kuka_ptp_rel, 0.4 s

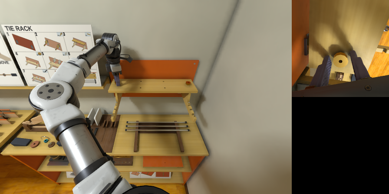R joints -50 109 88 65 -106 -99 -130, 835 169 375, 1 2 -100, -92 -39 -2, 38. Torso joints 684. Base. Head 0 39. Camera 256 0 731, 78 0 -63, 0 -100 0

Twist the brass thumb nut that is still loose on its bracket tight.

PTP_REL {A1 0.29, A2 -2.34, A3 -3.32, A4 -0.39, A5 3.10, A6 -2.19, A7 49.36}
GRIP(18.3)
